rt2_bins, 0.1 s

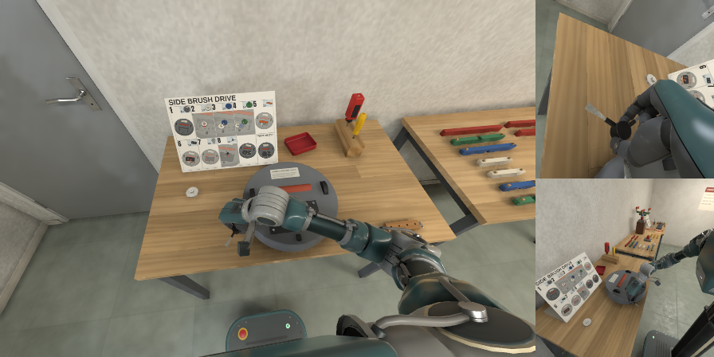R 384 48 895, 1 1 -100, 52 86 1, 9, tips 16 29 124, 15 63 125, 7 45 63, -10 43 56, -22 42 51. Base. Camera 125 -13 1492, 58 -8 -81, -14 -99 0

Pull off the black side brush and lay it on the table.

0 127 133 112 128 128 128 255 128 128 128 128 128 128 128 128 128 128 128 128 128 128 128 128 128 128
